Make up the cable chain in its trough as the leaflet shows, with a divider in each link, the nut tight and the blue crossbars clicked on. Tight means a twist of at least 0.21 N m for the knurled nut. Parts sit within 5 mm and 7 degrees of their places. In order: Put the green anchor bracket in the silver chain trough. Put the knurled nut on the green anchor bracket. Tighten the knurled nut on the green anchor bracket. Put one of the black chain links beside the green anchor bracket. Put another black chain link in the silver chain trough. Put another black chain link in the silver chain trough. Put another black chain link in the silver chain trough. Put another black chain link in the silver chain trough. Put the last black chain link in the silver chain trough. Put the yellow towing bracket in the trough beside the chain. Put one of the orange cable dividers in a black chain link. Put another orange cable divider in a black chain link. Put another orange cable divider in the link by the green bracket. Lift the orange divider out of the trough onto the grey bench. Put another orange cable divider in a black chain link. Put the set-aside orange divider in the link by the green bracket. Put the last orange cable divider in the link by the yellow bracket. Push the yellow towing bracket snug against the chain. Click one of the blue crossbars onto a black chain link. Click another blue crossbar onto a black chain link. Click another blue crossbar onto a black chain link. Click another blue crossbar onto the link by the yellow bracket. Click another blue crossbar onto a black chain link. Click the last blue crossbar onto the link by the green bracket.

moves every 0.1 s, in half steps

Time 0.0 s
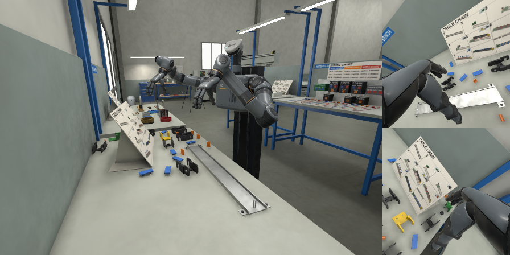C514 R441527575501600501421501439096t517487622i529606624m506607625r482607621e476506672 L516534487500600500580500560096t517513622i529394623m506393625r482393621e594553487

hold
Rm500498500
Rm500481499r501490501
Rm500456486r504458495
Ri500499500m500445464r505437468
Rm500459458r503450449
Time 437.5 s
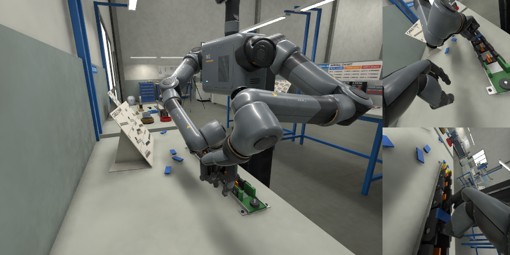C514 R525591436532594514492488599019t515521623i525568625m506544565r486542558e476514471 L517570363497600503562504422012t517474623i525434625m506456575r487460567e607522384

Rm500499507r500498507
Rm500500506r500499505
Rr500500503
R500496500r500500502
R500482500t501500501m500500501
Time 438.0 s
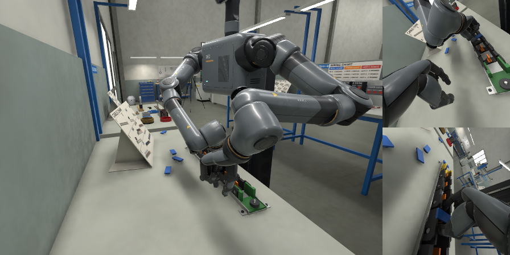C514 R525590436532594514492488599022t516519623i526573625m506543574r487540566e476514471 L517570363497600503562504422012t517474623i525434625m506456575r487460567e607522384

R500466500r500500501
R498472501
hold
hold
R499488503500502500500t500498500i500502500
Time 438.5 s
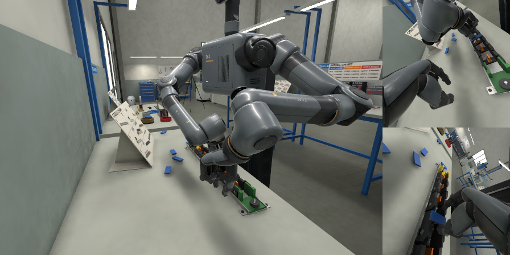C514 R525585436532594513492489599022t517519624i526573625m506543574r487540567e473512471 L517570363497600503562504422012t517474623i525434625m506456575r487460567e607522384

R494474509499508503500t500493500i501507500
R471462532499524506500
R446456556497542509500
R426464577496558512500
R416478586500568514500
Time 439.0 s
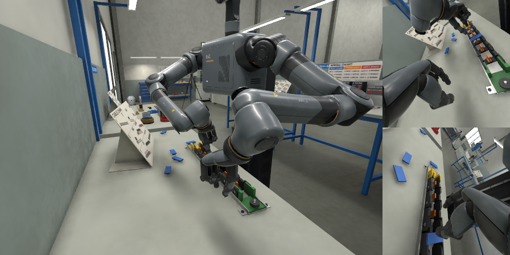C514 R517577444528596504516491598032t517513624i527579625m506543574r487540567e455508488 L517570363497600503562504422012t517474623i525434625m506456575r487460567e607522384

R412488591503572515500
R415494592504572517500
R416500591506572515500
R417506588509570513500
R416514586512570511500
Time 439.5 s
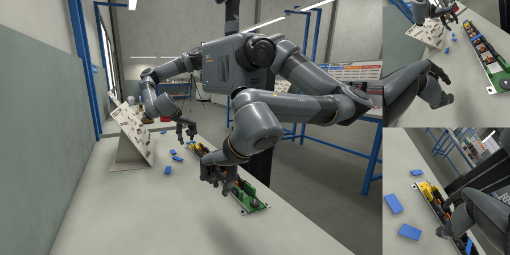C514 R491575471510599493580496560033t517512624i527580625m506543574r487540567e441500531 L517570363497600503562504422012t517474623i525434625m506456575r487460567e607522384

R416522583512568511500
R427536574511560509500
R442548561509548506500
R466546535507530503500
R487534513504512502500
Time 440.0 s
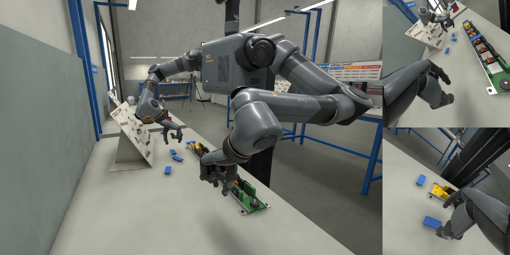C514 R473583489501600500599499514033t517512624i527580625m506543574r487540567e447495555 L517570363497600503562504422012t517474623i525434625m506456575r487460567e607522384

R497518502
hold
hold
hold
R499518498499502498500t500504500i500498500
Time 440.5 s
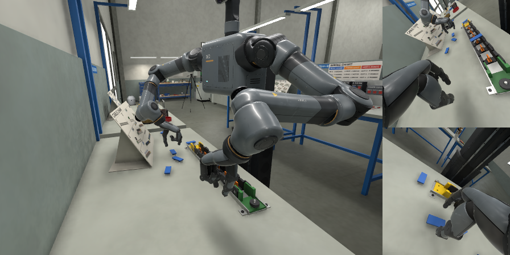C514 R473587490500600501599500512033t517512624i527580625m506543574r487540567e447496555 L517570363497600503562504422012t517474623i525434625m506456575r487460567e607522384

R498538497t500506500i500495500
R501542497t500506500
R499534498t500505500i500496500
R500522500t500504500i500496500
R501512502t500504500i500496500
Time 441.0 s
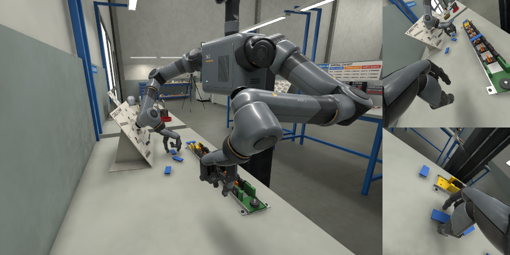C514 R472596490501600501599499511022t517520624i526574625m506543574r487540567e448501553 L517570363497600503562504422012t517474623i525434625m506456575r487460567e607522384

R501506502t500504500i500496500
Rt500505500i500496500
Rt500505499i500496500
Rt500505499i500496500
Rt500504500i500496500
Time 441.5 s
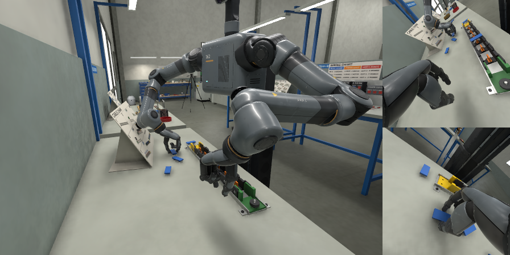C514 R472597490501600501599499511012t517527623i525567625m506543574r487540567e448501553 L517570363497600503562504422012t517474623i525434625m506456575r487460567e607522384

Ri500496500
Rt500501500i500498500
Rt500507498i499492498m500500498r500500498
Rt501514496i499486495m500500497r500500497
Rt502516495i499484494m500500497r500500497
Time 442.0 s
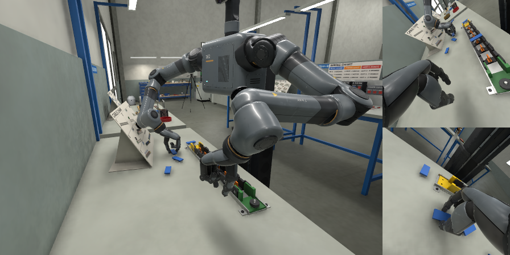C514 R472597490501600501599499511009t516528623i525565625m506543573r487540566e448501553 L517570363497600503562504422012t517474623i525434625m506456575r487460567e607522384

Rt503518495i499483494m500500497r500500497
Rm500500497r500500497
Rt504517495m500500497r500500497
R502496499m500500497r500500497
R501480497
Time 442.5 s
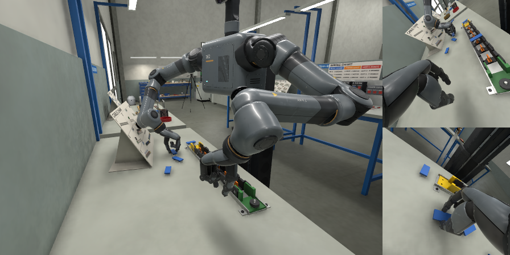C514 R473596490501600501599499511008t515530623i525564624m506544568r487540560e448501553 L517570363497600503562504422012t517474623i525434625m506456575r487460567e607522384

R501460494497496499500m500500497r500501497
R514440474489480498500
R527428448481460496500
R545436421476440490500t505517495m500501498r500501499
R560452406477428484500
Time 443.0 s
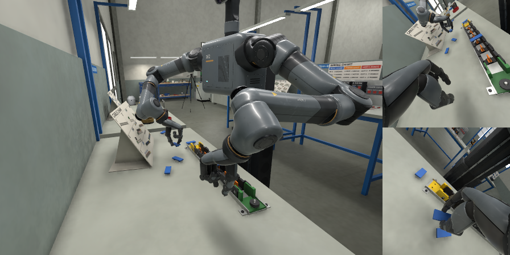C514 R479581478507599488592499539008t515530623i525564624m506544565r487541557e444498546 L517570364497600503562504421012t517474623i525434625m506456575r487460567e607522384

R571468401488420482500
R579478406496416483500
R589486418509418492500
R597494429518418502500
R601500449522422519500
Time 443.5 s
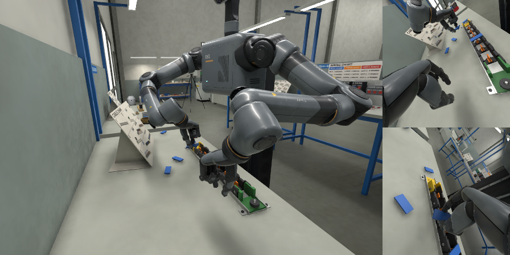C514 R501576454525597503537488592008t516529623i525564624m506545564r487542557e448506500 L517570363497600503562504422012t517474623i525434625m506456575r487460567e607522384

R601508470521428534500e602484322
R588522494514440549500e613492360
R569532509503452551500e609530419
R541536511498472533500e575546471
R513532505497492514500e536540500
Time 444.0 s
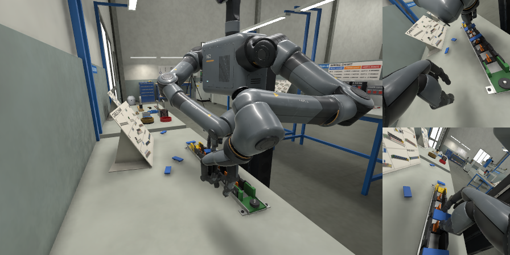C514 R520582452482597518493480598008t516529623i525564624m506545564r487542557e474510470 L517570363497600503562504422012t517474623i525434625m506456575r487460567e607522384

R499520503e512522507
Re502508503
R502502499
hold
hold
